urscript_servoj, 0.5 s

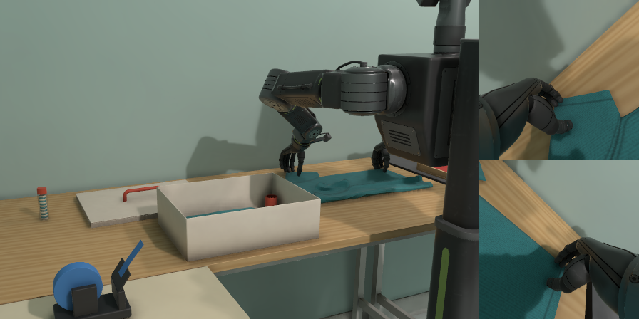R joints 89 53 -120 100 40 -42 78, 561 -256 15, 0 0 -100, 100 0 0, 29, tips 13 18 105, 18 60 105, 4 60 106, -10 61 102, -23 62 92. L joints 87 12 -120 70 55 -47 83, 642 44 16, 0 0 -100, -100 -1 0, 36, tips 13 -15 105, 18 -64 105, 3 -64 105, -10 -64 102, -24 -65 92. Torso joints 682. Base. Camera -834 894 492, 89 -39 -25, -40 -92 0
servoj([1.5467, 0.9182, -2.0903, 1.7451, 0.6946, -0.7398, 1.3605]) # right
rq_move(163) # right
set_thumb([0.013, 0.018, 0.105]) # right
set_index([0.018, 0.060, 0.105]) # right
set_middle([0.004, 0.060, 0.106]) # right
set_ring([-0.010, 0.061, 0.102]) # right
set_little([-0.023, 0.062, 0.092]) # right
servoj([1.5232, 0.2151, -2.0931, 1.2152, 0.9621, -0.8200, 1.4489]) # left
rq_move(140) # left
set_thumb([0.013, -0.015, 0.105]) # left
set_index([0.018, -0.064, 0.105]) # left
set_middle([0.003, -0.064, 0.105]) # left
set_ring([-0.010, -0.064, 0.102]) # left
set_little([-0.024, -0.065, 0.092]) # left
set_torso([0.682])
set_base([0.000, 0.000, 0.0000])

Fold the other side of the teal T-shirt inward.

servoj([1.5306, 0.9121, -2.0877, 1.7331, 0.6835, -0.7327, 1.3674]) # right
rq_move(181) # right
set_thumb([0.013, 0.024, 0.104]) # right
set_index([0.018, 0.058, 0.105]) # right
set_middle([0.004, 0.058, 0.105]) # right
set_ring([-0.010, 0.056, 0.102]) # right
set_little([-0.023, 0.057, 0.092]) # right
servoj([1.5055, 0.2085, -2.0939, 1.1964, 0.9537, -0.8108, 1.4489]) # left
rq_move(160) # left
set_thumb([0.013, -0.021, 0.104]) # left
set_index([0.018, -0.061, 0.105]) # left
set_middle([0.003, -0.063, 0.105]) # left
set_ring([-0.010, -0.059, 0.102]) # left
set_little([-0.023, -0.061, 0.092]) # left
